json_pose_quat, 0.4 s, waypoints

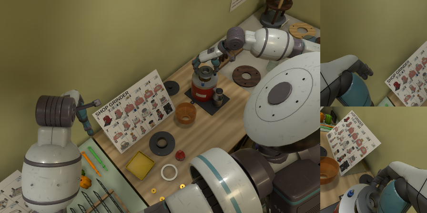R 665 -172 226, -1 0 -100, 63 77 0, 76, tips 20 9 153, 34 105 155, 9 106 154. L 518 480 509, 0 0 -100, -100 0 0, 119, tips 21 14 152, 30 -130 154, 6 -130 154. Base. Camera -4 361 1208, 51 -18 -85, -45 -89 -9
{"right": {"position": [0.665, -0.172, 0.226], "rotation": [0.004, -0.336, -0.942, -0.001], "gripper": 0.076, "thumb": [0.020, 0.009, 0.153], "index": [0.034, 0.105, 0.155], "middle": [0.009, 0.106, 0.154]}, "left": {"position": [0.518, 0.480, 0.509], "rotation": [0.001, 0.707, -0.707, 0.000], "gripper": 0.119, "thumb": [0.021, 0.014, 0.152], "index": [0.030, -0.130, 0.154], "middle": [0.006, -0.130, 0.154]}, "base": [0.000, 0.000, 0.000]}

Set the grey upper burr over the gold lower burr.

{"right": {"position": [0.665, -0.171, 0.209], "gripper": 0.061, "thumb": [0.023, 0.045, 0.148], "index": [0.032, 0.087, 0.154], "middle": [0.009, 0.087, 0.151]}, "left": {"position": [0.517, 0.480, 0.509]}}
